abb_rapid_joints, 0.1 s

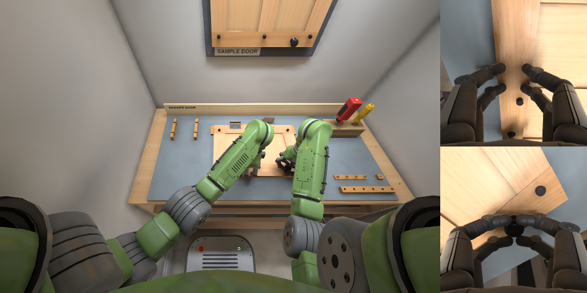R joints 16 -36 88 56 127 138 -121, 423 -298 52, 0 0 -100, -62 -78 0, 5, tips 18 -10 131, 18 11 130, -18 10 130, -18 -9 130. L joints -43 -1 67 38 132 132 -6, 426 -125 46, 0 0 -100, 100 -1 0, 23, tips 19 19 146, 18 -20 146, -18 -20 147, -18 20 147. Torso joints 719. Base. Head 0 56. Camera 102 -1 704, 56 0 -83, 0 -100 0
T_ROB_R: MoveAbsJ [16.2,-36.0,88.2,55.7,127.2,138.4,-120.7], vmax, fine, tool0;
T_ROB_R: g_MoveTo 5.3;
T_ROB_R: Set_thumb [18.2,-10.0,130.6];
T_ROB_R: Set_index [18.4,11.3,130.4];
T_ROB_R: Set_middle [-18.4,10.5,130.5];
T_ROB_R: Set_ring [-18.4,-8.8,130.0];
T_ROB_L: MoveAbsJ [-42.9,-0.6,67.4,38.1,131.7,132.2,-5.9], vmax, fine, tool0;
T_ROB_L: g_MoveTo 23.1;
T_ROB_L: Set_thumb [18.5,19.3,146.5];
T_ROB_L: Set_index [18.4,-19.8,146.4];
T_ROB_L: Set_middle [-18.4,-19.5,146.6];
T_ROB_L: Set_ring [-18.4,19.6,146.6];
Set_torso [719.3];
Set_base [0.0,0.0,0.0];
Set_head [-0.1,56.0];

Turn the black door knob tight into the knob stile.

T_ROB_R: MoveAbsJ [16.3,-36.1,87.5,56.7,127.5,138.1,-119.0], vmax, fine, tool0;
T_ROB_R: g_MoveTo 0.0;
T_ROB_R: Set_thumb [18.7,-7.2,128.3];
T_ROB_R: Set_index [18.4,5.4,127.8];
T_ROB_R: Set_middle [-18.4,3.5,127.5];
T_ROB_R: Set_ring [-18.4,-3.7,127.0];
T_ROB_L: MoveAbsJ [-42.8,-0.6,66.8,38.1,132.0,131.7,-5.6], vmax, fine, tool0;
T_ROB_L: g_MoveTo 25.5;
T_ROB_L: Set_thumb [18.5,19.3,146.7];
T_ROB_L: Set_index [18.4,-22.1,147.6];
T_ROB_L: Set_middle [-18.4,-19.1,146.8];
T_ROB_L: Set_ring [-18.4,21.3,147.2];
